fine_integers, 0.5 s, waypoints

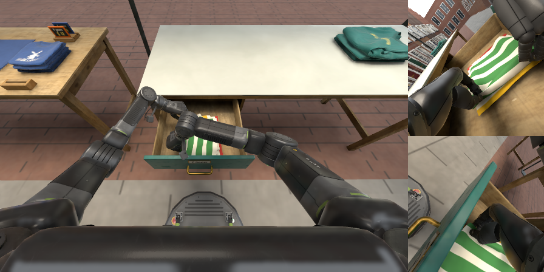R 389 109 689, 9 -26 -96, 1 97 -26, 0, tips 17 39 124, 19 56 127, 3 50 127, -13 47 122, -28 50 109. L 563 111 690, 8 -21 -97, 1 98 -21, 0, tips 16 -36 125, 21 -49 125, 8 -50 126, -12 -47 122, -27 -49 109. Base. Head 0 54. Camera 118 1 1292, 50 0 -87, 0 -100 0
38864,10930,68863,25,30291,-3974,0,1691,3945,12433,1891,5620,12687,319,5045,12719,-1282,4658,12203,-2796,4953,10877,56276,11119,68980,8,30410,-3218,0,1593,-3585,12476,2091,-4946,12527,770,-4952,12601,-1231,-4717,12165,-2715,-4917,10946,0,0,0,10,9418

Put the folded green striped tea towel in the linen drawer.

38913,10906,69778,40,30291,-3967,0,1912,7085,10864,1947,3407,11798,471,3789,12082,-1281,4649,12201,-2781,4940,10871,56230,11173,69871,8,30412,-3217,0,1916,-6876,10909,1917,-3160,11683,458,-3899,11999,-1223,-4761,12145,-2718,-4938,10944,2,5,-1,-8,9413
